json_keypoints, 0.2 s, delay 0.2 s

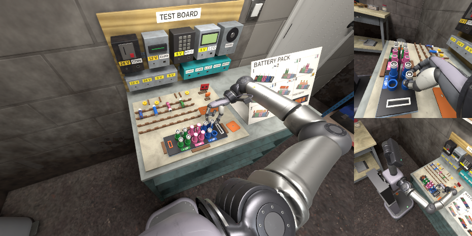R 364 -323 920, -44 37 -82, 59 80 4, 11, tips 13 23 105, 13 56 105, 6 37 59, -8 34 54. Base. Head -25 52. Camera 118 -35 1386, 56 -26 -79, -42 -91 0
{"arm": {"points": [417.4, -367.5, 1017.9, 354.9, -335.6, 919.4, 373.3, -310.6, 920.7], "thumb": [12.6, 22.9, 104.5], "index": [12.8, 56.3, 105.2], "middle": [5.6, 36.8, 58.5], "ring": [-8.2, 33.7, 54.2]}, "base": [0.0, 0.0, 0.000], "head": [-0.438, 0.908]}

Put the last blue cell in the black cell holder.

{"arm": {"points": [419.8, -364.8, 1044.1, 358.9, -332.0, 945.1, 374.8, -310.1, 946.3], "thumb": [12.6, 26.9, 104.5], "index": [12.8, 53.5, 105.2], "middle": [5.6, 36.7, 62.4], "ring": [-8.2, 33.8, 55.2]}, "base": [-0.2, 0.0, 0.000]}
